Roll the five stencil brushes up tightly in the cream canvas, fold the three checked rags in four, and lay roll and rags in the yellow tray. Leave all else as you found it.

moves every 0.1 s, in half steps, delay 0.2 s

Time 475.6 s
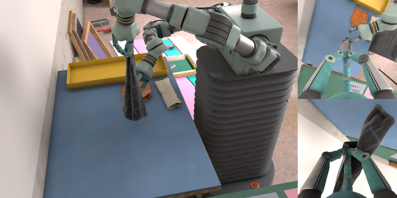C539 R468695505450550429581500442000t500490648i506503649m496504648e496678615 L469637493488594532551478583000t500504648i502494648m492492648e542604461

R504496505504500500500 L510500499
R506496510508498502500e496476500 L518502492500502500500
R508492514514494503500 L529506484
R511490517518492505500 L538508477502504501500e525500466
R514488519520490504500 L544512474
R515488522523488504500 L549512470502504501500
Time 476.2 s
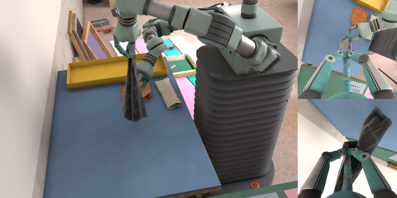C539 R468695506450552431582503443000t500490648i506503649m496504648e495675616 L471638491489594532551478583000t500504648i502494648m492492648e544604458

R517484523525486505500 L550516471502504501500
R517482523527486505500 L552516472502504501500
R520480522527486505500 L551518473502504501500
R520480522526486503500 L551518473500504500500
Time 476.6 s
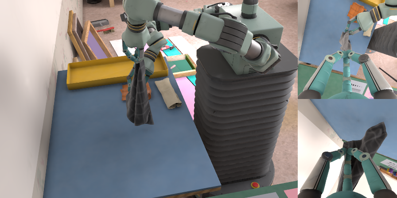C539 R471694510453560435586513450000t500490648i506503649m496504648e494666617 L479641486489593534553477581000t500504648i502494648m492492648e552604449

R521478520526484503500 L550520475500506500500
R521474520526484503500 L552522476502506501500
R521474520526484503500 L551524478
R522472519526484503500 L551524478502504501500
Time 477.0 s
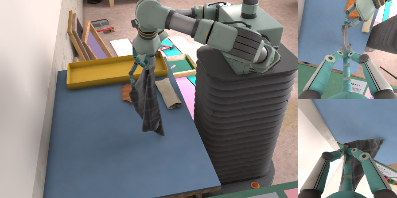C539 R474691513457569442589522461000t500490648i507503649m496504648e494656617 L488644480489593535556477580000t500504648i502494648m492492648e560607440

R522472514524482502500 L550526480
R525468513524480502500 L549528481501506503500
R525468513525480500500 L548530483
R525466513525480500500 L548530483502506501500
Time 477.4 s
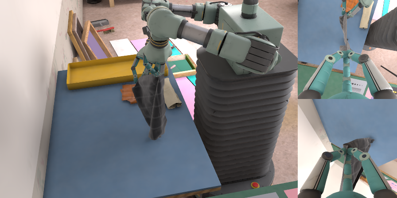C539 R478686516461577449592529474000t500490648i507503649m496504648e494646616 L497649476489593536558476578000t500504648i502494648m492492648e568612432

R526466512525480500500 L550532484
R527466508525480500500 L549532486502506501500
R528464506525480500500 L548534488
R528462506523478499500 L547534489502506501500
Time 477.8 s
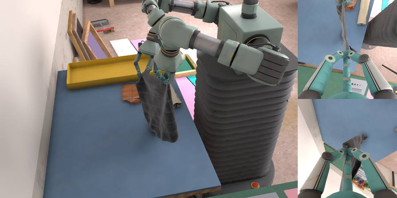C539 R482681518467584457594532491000t500490648i507503649m497504648e496636614 L505655472490592537560476576000t500504648i502494648m492492648e575618426

R529460505524476497500 L546536491e535530478
R533462502523476496500 L544536495502506501500e533528482
R530464500520480497500 L539532496
R525470500517482498500 L533528498502504501500
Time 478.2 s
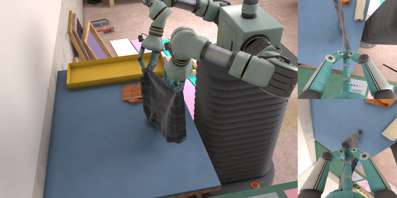C539 R487675519473590466594532509000t500490648i507503649m497504648e499627609 L513662470490592539563476574000t500504648i502494648m492492648e582624421

R520476502513486498500 L526520498
R515482501510490499500 L520514502500502500500
L512508502
R505494503503498499500
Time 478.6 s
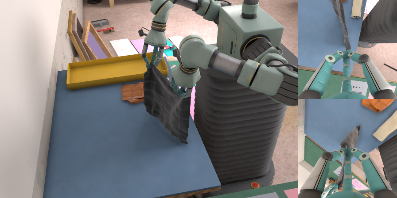C539 R492670519478594474593528523000t500490648i507503648m497504648e502620605 L519668469490591540565475572000t500504648i502494648m491492648e588629418

R503498504
hold
hold
hold
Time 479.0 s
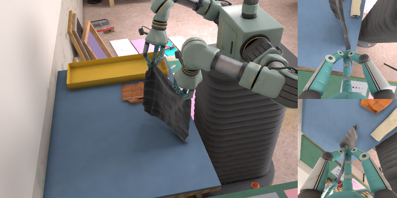C539 R493669519479595476593527526000t500490648i507503648m497504648e503618603 L520669469490591540565475572000t500504648i502494647m491492648e589630417

hold
hold
hold
hold
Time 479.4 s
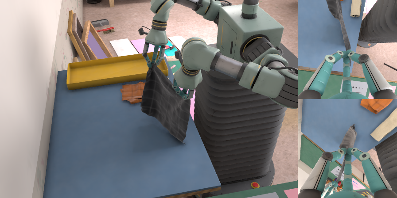C539 R493669519479595476593527526000t500490648i507502648m497505648e503618603 L520669469491591540565475572000t500504648i502494647m491492648e589630417

hold
hold
hold
hold
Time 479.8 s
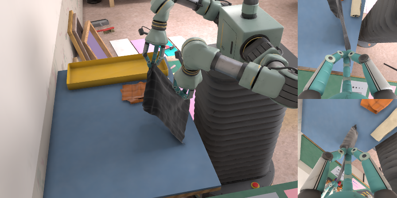C539 R493669519479595476593527526000t500490648i507502648m497505648e503618603 L520669469490591540565475572000t500504648i502494647m491492648e589630417

hold
hold
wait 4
R501498503502500501500 L502498501503500504500
R501498503506500501500 L503498499505502507500
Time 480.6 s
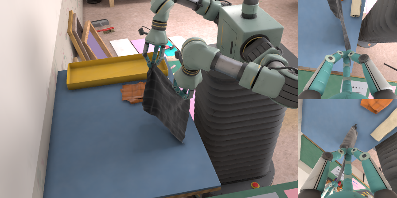C539 R493669519479595476593527526000t500490648i507502648m497505648e503618603 L520669469490591540565475572000t500504648i502494647m491492648e589630417

R502498501511498504500 L504500497511502513500
R502496501516498504500 L505500496515502515500
R502496501518496505500 L505502496520502518500
R502498501520496504500 L504502497521504520500
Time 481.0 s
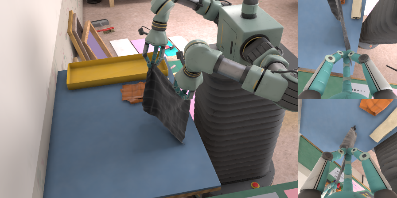C539 R493669519479595479592527527000t500490648i507502648m497505648e503617602 L520669469487590543567476571000t500504648i502494647m491492648e591632416

R502498501522496505500 L503502499521504523500
R502498501522498505500 L504500500521502523500
R503498499522498505500 L504498500521502523500
R502498501523498504500 L505500498521502523500
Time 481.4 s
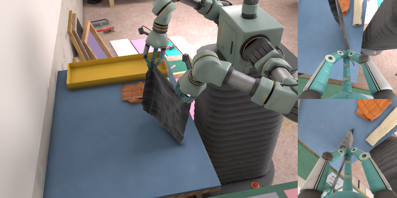C539 R492669519476597492591525533000t500490648i507502648m497504648e507613595 L520670468476580555571476566000t500504648i502494648m492492648e597641413

R503498499523496504500 L504500500521502523500
R503496499521496503500 L504500500521502523500
R503498499520496504500 L504500500521502523500
R502498501520496504500 L504500500521502523500
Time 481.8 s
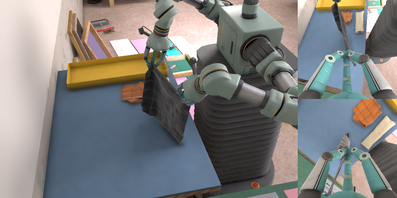C539 R492669519474596506590522538000t500490648i507502648m497505648e511609587 L521670468467568566575477562000t500504648i502494648m492492648e604650412

R502498501520496504500 L504500500518502521500
R504498500517498502500 L502500501515500518500
R504496500512498502500 L502500501513500514500
R502498501509500500500 L503500504510500510500
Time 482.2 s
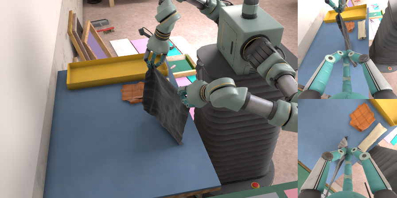C539 R492669519471594517588519543000t500490648i507502648m497505648e515607580 L521670468459554574579481558000t500504648i502494648m492492648e611657412

R501498503 L503498504
R503498504502500501500
hold
R503498504
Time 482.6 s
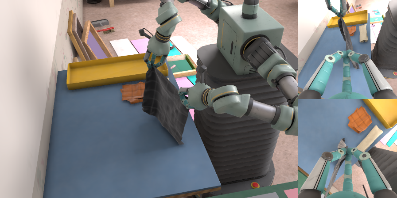C539 R492669518471593522588517544000t500490648i507502648m497505648e517607576 L521670468456547577580482557000t500504648i502494648m492492648e614660412

hold
hold
hold
L503496504
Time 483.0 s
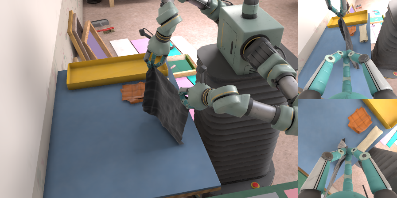C539 R493669519470593522588517545000t500490648i507502648m497505648e518606576 L521670468456547577580482557000t500504648i502494648m492492648e614660412

R502498505
hold
hold
hold
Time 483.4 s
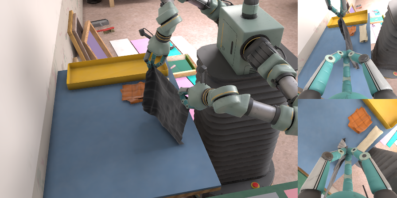C539 R492669519470593522588517545000t500490648i507502648m497505648e518606576 L521670468456547577580482557000t500504648i502494648m492492648e614660412

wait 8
R504502505 L504502505
R506510506 L506510506
R509518509 L507520508498500499500
R510524510498500499500 L507526508497500496500
R503528506497500501500 L503532504
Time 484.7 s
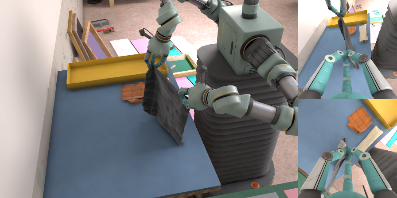C539 R493670519470593522588517545000t500490648i507502648m497505648e517607576 L521671468456547577580482557000t500504648i502494648m492492648e614660412

R495530502496498503500 L495534497
R483526493496498503500 L482534490
R474522488496498503500 L474528486498500499500
R470518484495500504500 L467520484
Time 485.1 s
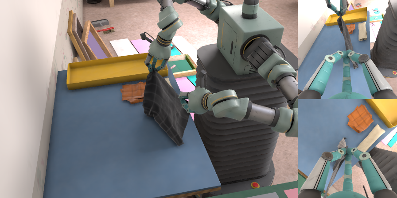C539 R493675520470593521588518544000t500490648i507502648m497505648e515609577 L521677468457548576580481557000t500504648i502494648m492492648e615661413

R466514483495500504500 L466514483497498501500
R466512483494498506500 L464512483497498501500
R464510483494498506500 L465510481497498501500
R465510481494498506500 L465510481
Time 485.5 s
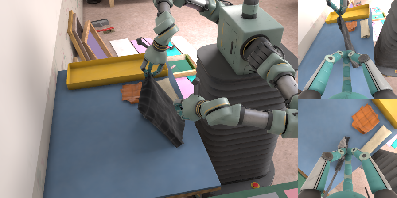C539 R488680517468593519587521545000t500490648i507502648m497505648e513613576 L515682465457549576580481557000t500504648i502494648m492492648e610658412

R465510481494498506500 L465510481497498501500
R464510483 L465510481
R464512483496498507500 L464510483495498502500
R466516483494500506500 L466514483
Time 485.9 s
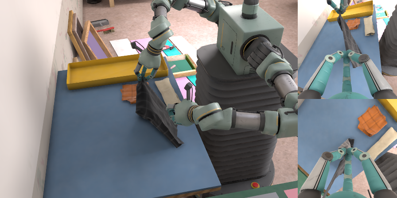C539 R482681513465592516586525545000t500490648i507502648m497505648e512616573 L510684462457550575579482558000t500504648i502494648m492492648e605655412

R468520483494498506500 L466516483496498500500
R471524486494498506500 L470520484496498500500e463500500
R471526486496498507500 L472522485496498500500
R473526487494500506500 L472524485496498500500
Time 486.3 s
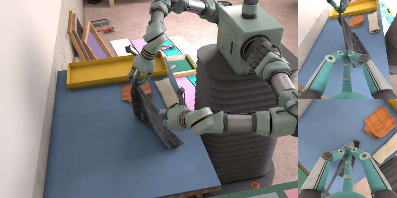C539 R474685509462592513585529545000t500490648i507502648m497505648e511621571 L502687458456552573579484559000t500504648i502494648m492492648e599652412

R474528486494498506500 L471524486496498500500
R473528487494498506500 L471524486496498500500
R473528487493498508500 L473524487496498500500
R473528487 L474524486496498500500e464516503
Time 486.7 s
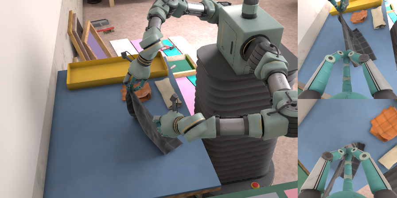C539 R468690506459590510583533544000t500490648i507502648m497505648e510626569 L496692454455554572578485560000t500504648i502494648m492492648e593652412

R475528487496498507500 L474524486496498500500e464526503
R474528486496498507500e503526486 L474526486494498499500e466532504
R473528487493498508500e497534485 L472524485e465530506
R473528487493500508500e497540485 L473524487496496498500e465528506
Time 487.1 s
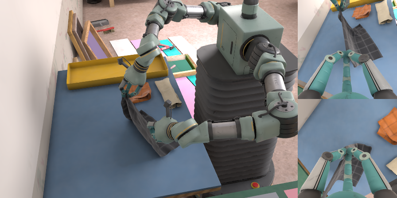C539 R463696503455589507581537544000t500490648i507502648m497505648e509631566 L491697451455555570578486561000t500504648i502494648m492492648e588654413

R474532488494500506500 L473526487496496498500e467532509
R474528488494498506500 L473526487494496499500e466532509
R474528488494498506500 L475526487494496499500e466530509
R474530488493498508500 L474528488e469530510
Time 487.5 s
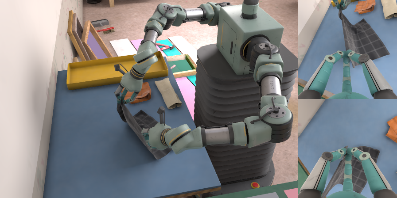C539 R458702500451587504580542543000t500490648i507502648m497505648e508637564 L485702448454558568577487563000t500504648i502494648m492492648e583659414

R476530489495498509500 L474526488496496498500e466530511
R478526490496498507500 L476522489496496498500e466530511
R482522490495498504500 L480518491e474524511
R488516493495500504500 L486514492496498500500e479522509
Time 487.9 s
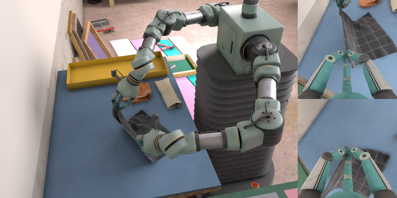C539 R453707497448585500577547543000t500490648i507502648m497505648e508643562 L480708446454560565575488565000t500504648i502494648m492492648e578664415

R492510498 L491508495
L496502498
R501500503
L503498504
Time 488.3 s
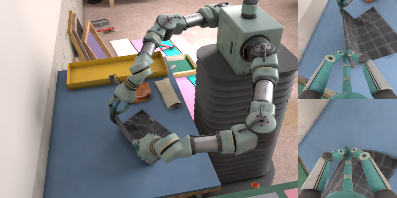C539 R449711495446584499576550542000t500490648i507502648m497505648e509647561 L477711444453562563574489566000t500504648i502494648m492492648e575668417

R503498504
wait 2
R505496507500498500500 L507496508499498497500
R509496512498496499500 L515496515498498495500
R514496519497494501500 L526494523498496492500
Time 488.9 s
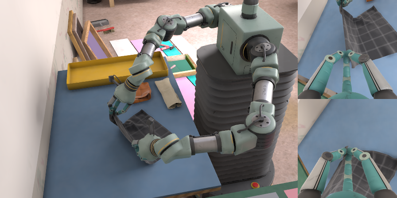C539 R449712495445584499576550542000t500490648i507502648m497505648e509648560 L477712444453562563574489566000t500504648i502494648m492492648e574668417

R519496524497492501500 L534494530499496490500
R524496527497490501500 L541494538498496487500
R528496529496488500500 L543496542497496485500
R530500532496488498500 L545498543497494485500
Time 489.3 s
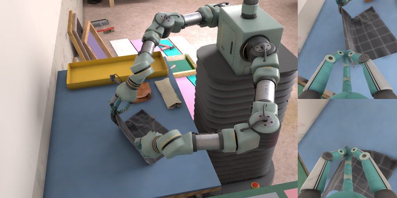C539 R451712497445584496574550544000t500490648i507502648m497505648e506646565 L480712447455564562572486568000t500504648i502494648m492492648e578667416

R533504536496490498500 L545502543497494485500
R533506539496492500500 L547504544496494486500
R535508540496492500500 L544506545495496488500
R537512541496492500500 L544510545494496490500
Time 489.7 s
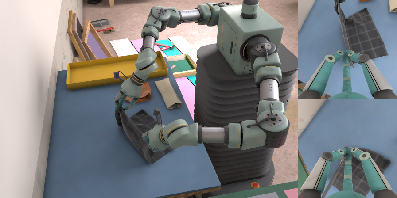C539 R456712502446584490571551548000t500490648i507502648m497505648e502642575 L488712454459569559568481570000t500504648i502494648m492492648e583665414

R540516540496494498500 L544514545492498489500
R538520539496494498500 L543518542491498491500
R537524536496496500500 L541522538491498491500
R537530536496496500500 L539526537492498493500
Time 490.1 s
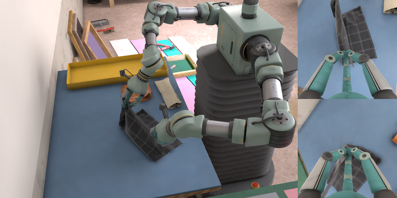C539 R462714509447583486569553550000t500490648i507502648m497505648e499641584 L496715461462574555565479573000t500504648i502494647m492492648e587664413

R535534535496496500500 L539530537492498493500
R534536534496496498500 L537534536492498493500
R534536534496496498500 L536534534492498493500
R535538533496498498500 L535536533490498492500
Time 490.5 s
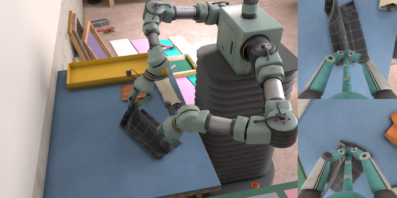C539 R468720515447583482568554550000t500490648i507502648m497505648e497642590 L503720468465579551563479575000t500504648i502494647m492492648e589664413

R533538532496498498500 L536536531489500494500
R530534528 L530534528491500495500
R526530523499500497500 L526528523493500496500
R520522518499500497500 L520522518493500496500
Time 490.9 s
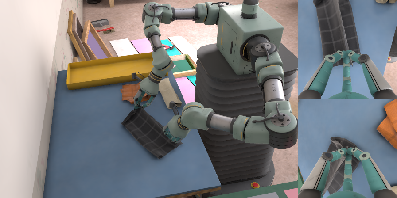C539 R474726520448583479567554550000t500490648i507502648m497505648e495646595 L508726472468582547561481576000t500504648i502494647m491492648e589666413

R513516514 L516516513
R509508509 L511508508
L506502506
hold
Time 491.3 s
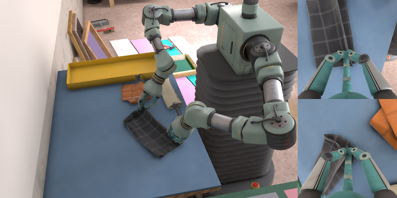C539 R478732523450584478568554550000t500490648i507502648m497505648e495650597 L513732476470585543561483577000t500504648i502494647m491492648e588667413

hold
hold
R501500503497500501500 L504498502496498503500
R503502504496500503500 L505502503493498505500
R504506505495500504500 L506506506491496509500
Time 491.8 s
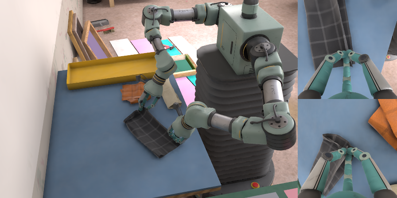C539 R478732524450584479568553550000t500490648i507502648m497505648e495650597 L513732477470585543561483577000t500504648i502494647m491492648e588667413

R506508506495500504500 L506508506490496510500
R503510506495500504500 L508510507489496512500
R503510506495500504500 L506508506489496512500
R503508506 L506506506490496510500
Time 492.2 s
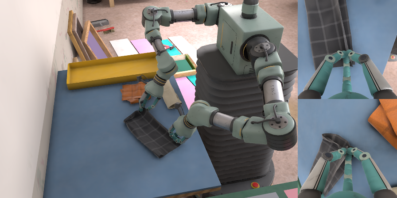C539 R479734524448582476567556549000t500490648i507502648m497505648e494652598 L514734477464586537560491579000t500504648i502494647m491492648e589668413

R503506504498498504500 L504502505493496508500
hold
R501498503499500502500
hold
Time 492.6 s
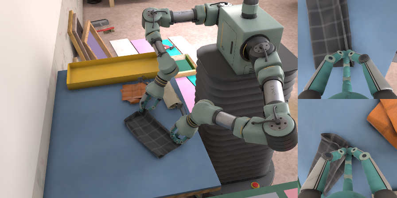C539 R479736524447581475565558548000t500490648i507502648m497505648e494654598 L514735478458585532559498581000t500504648i502494647m491492648e589669413

hold
Rt500519489i476488483 Lt500481488
R501496503t500512492i484493488m512490489 Lt500489492i489510490m515511489
R501494503t500500496i498501495m497499496 L504494502t500504497i503502496m502504495
Rt500491498i509507498m487505499 Lt500516499i514496499m492498498
R503492504t500490500i510508500m485505500 L502492501t500514499i514495501m491496500
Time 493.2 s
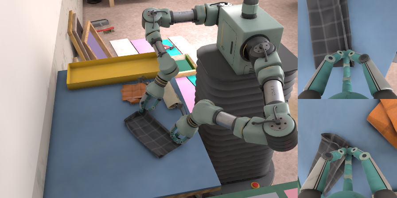C539 R479736524446580475565559548000t500490648i507502648m497505647e494654598 L514735478458585532558499581000t500505648i502495647m491493648e590669413

Rt500491501i510507501m488505501
Rt500496501i505503501m494503501 L501494503t500503500m496498501
Rt500499500i501501500m499501500 Li502499500
hold
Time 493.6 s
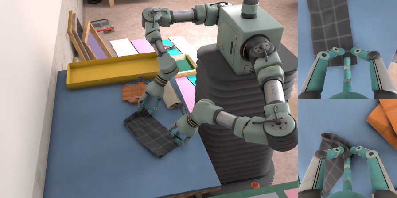C539 R479735524446580475565559548019t500482646i515508646m486508646e494653599 L514735477458585532558499581019t500519647i514492646m485491646e590668413

Rt500501500
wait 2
R504496505 L506498506
R506496510 L510496508
R511496517 L517496511
R514496521 L520494513
